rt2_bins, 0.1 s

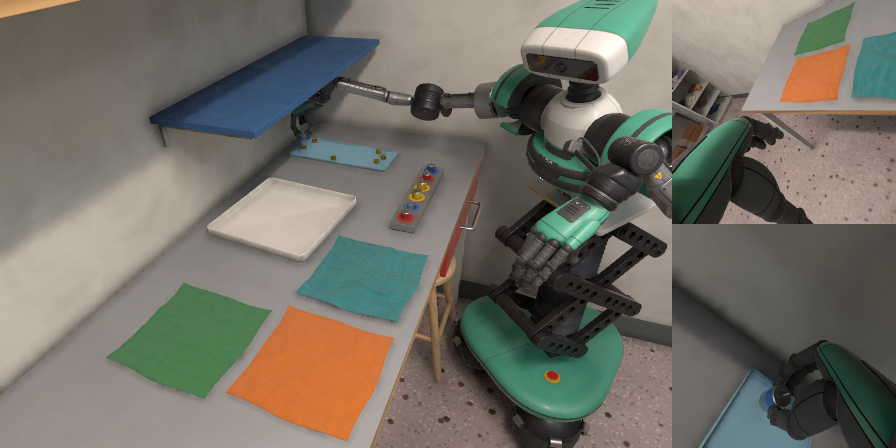R 598 -708 72, 1 0 -100, 74 -67 1, 20, tips 15 27 124, 23 62 125, 6 61 125, -10 43 56, -22 42 51. L 472 361 226, 0 0 -100, -100 0 0, 96, tips 15 12 123, 21 -106 124, 4 -106 125, -12 -107 122, -28 -104 102. Base. Camera 1002 841 760, -26 -79 -56, -94 34 -5

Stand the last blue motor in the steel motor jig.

0 128 128 128 128 128 128 241 128 128 128 128 128 128 128 128 128 128 128 128 128 128 128 128 128 128 128 128 128 0 128 128 128 128 128 128 128 128 128 128 128 128 128 128 128 133 144 119
